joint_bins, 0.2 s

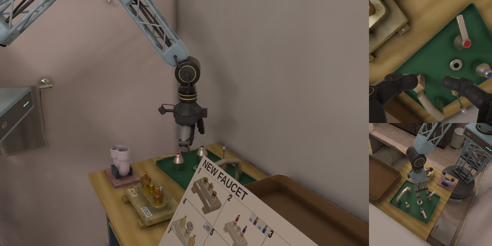R joints -9 44 -10 101 15 36 -82, 736 26 940, 0 3 -100, 31 95 3, 39, tips 0 -33 158, 30 125 157, 0 30 160, -30 124 158. Torso joints 594. Camera 597 -1047 1453, 11 93 -36, 99 -12 -1

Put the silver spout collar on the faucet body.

129 137 141 113 113 135 100 65 128 128 128 128 128 128 128 128 128 128 128 128 128
